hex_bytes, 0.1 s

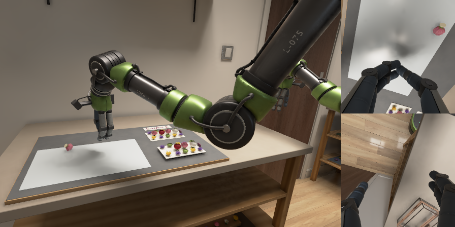R 556 214 953, 0 100 -1, -70 0 -71, 123, tips 0 -71 145, 12 70 146, -12 70 146. L -210 257 602, 0 100 1, -64 0 77, 0, tips 0 5 145, 12 -4 147, -12 -5 146. Base. Camera 337, 1 28 96, 100 -4 0

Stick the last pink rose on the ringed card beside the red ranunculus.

8057FD7FF80080080003E80080080080080080080080080085589380A800800800FFF80084480D8007C680D8007C9802800800800
